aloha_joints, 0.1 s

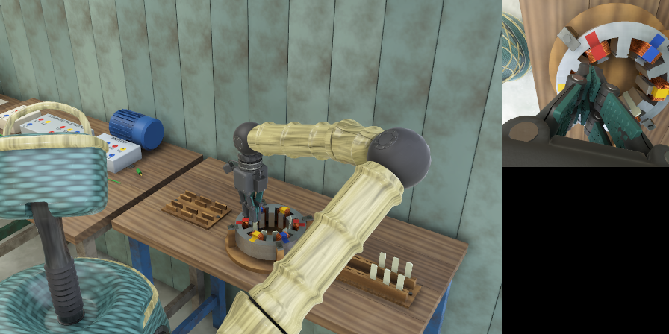R joints 132 36 50 107 -60 -71 0, 707 -155 131, -1 -1 -100, 80 -60 0, 1. Torso joints 499. Camera -533 -434 1007, 85 19 -50, 21 -98 -1
[2.307, 0.625, 0.866, 1.862, -1.051, -1.248, 0.008, 0.01, 0.499]

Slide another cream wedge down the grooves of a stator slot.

[2.294, 0.622, 0.851, 1.872, -1.067, -1.220, 0.014, 0.00, 0.499]
